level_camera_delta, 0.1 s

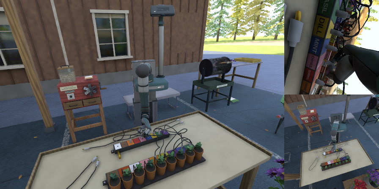R -40 645 818, -62 47 -63, 70 -3 -71, 1, tips 18 35 106, 18 57 109, 7 46 62. Base. Camera 712, -2 37 93, 100 5 0

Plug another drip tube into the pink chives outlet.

R497503501499501499499t502521485i505479484m500500500 B500500500
